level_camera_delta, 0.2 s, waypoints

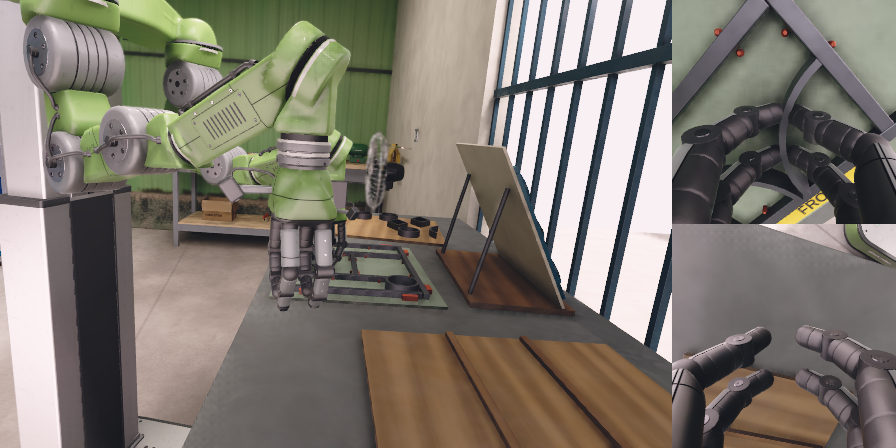R -35 188 476, 0 100 0, -31 0 95, 17, tips 18 -16 147, 18 17 147, -18 16 146, -18 -16 146. L -9 288 929, -1 100 -4, -72 -3 -70, 0, tips 18 9 146, 18 -7 146, -18 -7 146, -18 9 147. Base. Camera 314, 1 21 98, 100 -7 0

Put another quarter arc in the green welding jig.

R500500501500499500499t500500500i500500500m500500500r500500500 L499501500500500500501t500501500i500500499m500500500r500500499 B500500499
